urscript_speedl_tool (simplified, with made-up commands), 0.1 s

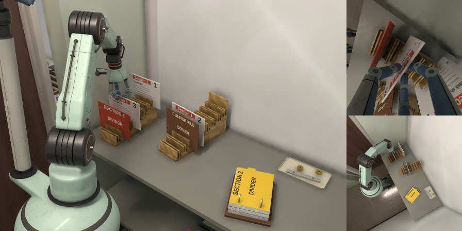R -243 767 1407, 4 100 5, 61 -7 79, 16, tips 0 -16 147, 14 8 147, -14 8 147. Base. Camera 949, 0 53 85, 100 0 0

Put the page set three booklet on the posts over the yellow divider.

speedl(in_tool([0.000, 0.000, 0.000, 0.00, 0.00, 0.00]), a=5)
rq_move(245)
set_thumb([0.000, 0.012, 0.001])
set_index([-0.016, -0.004, 0.002])
set_middle([0.000, 0.000, 0.000])
set_base([0.000, 0.000, 0.00])
